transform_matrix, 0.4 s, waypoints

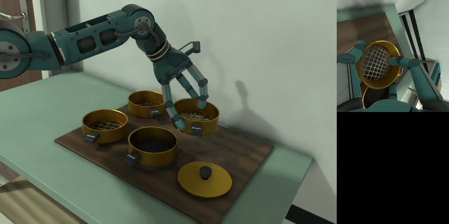R 563 -376 125, 5 -74 -67, -84 -40 37, 81, tips 0 -76 154, 0 0 145, -61 35 156. Base. Camera -45 -641 442, 77 45 -46, 53 -85 7
matrix: 0.541 -0.840 0.053 0.563 -0.544 -0.397 -0.740 -0.376 0.642 0.371 -0.671 0.125; gripper: 0.081; thumb: 0.000 -0.076 0.154; index: 0.000 0.000 0.145; middle: -0.061 0.035 0.156
base: 0.000 0.000 0.000

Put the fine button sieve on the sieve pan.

matrix: 0.228 -0.927 -0.297 0.511 -0.735 0.036 -0.677 -0.376 0.639 0.373 -0.673 0.131; gripper: 0.066; thumb: 0.000 -0.059 0.157; middle: -0.038 0.022 0.158
